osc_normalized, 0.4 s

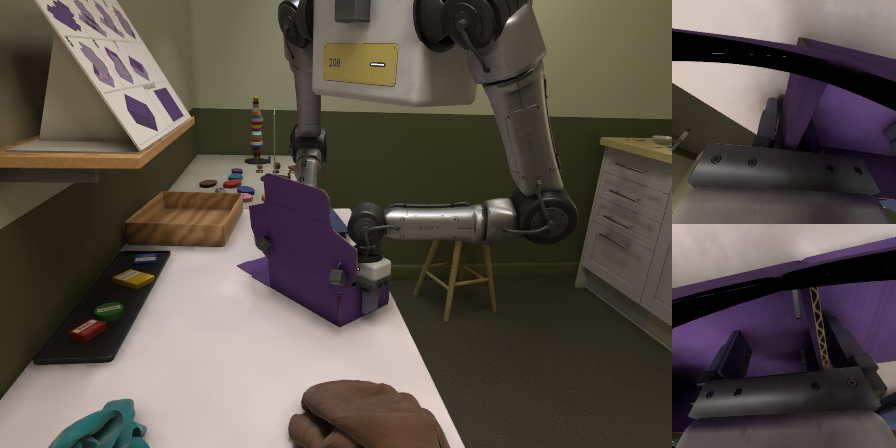R 118 -136 16, 5 0 -100, 9 -100 0, 91. L 96 67 28, 0 4 -100, 10 -99 -4, 19. Base. Camera 703 710 507, -60 -73 -33, -78 62 4

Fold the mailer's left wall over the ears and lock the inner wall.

[0.000, 0.000, 0.000, 0.000, 0.000, 0.000, -0.92, -0.005, 0.001, -0.052, -0.009, -0.001, 0.002, 0.79, 0.000, 0.000, 0.000]
